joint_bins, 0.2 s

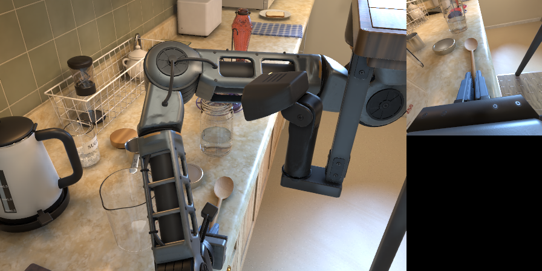R joints -18 100 -127 107 115 -109 22, 580 215 19, 7 -88 -46, -100 -9 0, 11. Torso joints 328. Camera 419 725 621, 27 -79 -55, -95 -32 -1

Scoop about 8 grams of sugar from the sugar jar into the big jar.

128 128 128 128 128 128 128 0 131
